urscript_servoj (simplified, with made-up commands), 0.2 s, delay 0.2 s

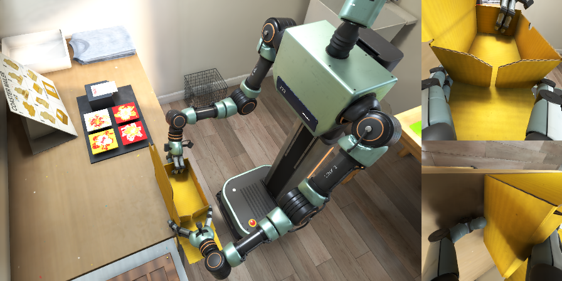R joints 12 -2 87 29 -82 -94, 545 -105 15, 27 51 -82, -14 86 49, 18, tips 0 -17 127, 12 19 131, -12 18 131. L joints 30 8 44 72 -87 -18, 558 105 23, 3 -91 -42, -100 -2 -2, 126, tips 0 85 140, 12 -79 144, -12 -77 145. Torso joints 747. Base. Camera 700 421 1028, -30 -49 -82, -90 43 7
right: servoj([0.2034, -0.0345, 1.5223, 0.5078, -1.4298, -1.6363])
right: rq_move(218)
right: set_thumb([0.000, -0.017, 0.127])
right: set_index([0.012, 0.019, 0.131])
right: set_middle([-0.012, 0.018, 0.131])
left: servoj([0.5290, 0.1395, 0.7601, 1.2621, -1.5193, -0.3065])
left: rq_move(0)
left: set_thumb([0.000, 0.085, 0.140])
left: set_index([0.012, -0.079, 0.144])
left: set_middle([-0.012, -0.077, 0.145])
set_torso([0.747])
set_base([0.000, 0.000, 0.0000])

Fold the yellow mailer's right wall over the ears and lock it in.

right: servoj([0.0812, -0.0195, 1.5652, 0.6111, -1.1582, -1.8395])
right: rq_move(246)
right: set_thumb([0.000, -0.011, 0.126])
right: set_index([0.012, 0.012, 0.126])
right: set_middle([-0.012, 0.012, 0.126])
left: servoj([0.5431, 0.1368, 0.7292, 1.2575, -1.5151, -0.3151])
left: set_thumb([0.000, 0.076, 0.144])
left: set_index([0.012, -0.076, 0.145])
left: set_middle([-0.012, -0.068, 0.149])
set_base([0.000, 0.000, -0.0002])
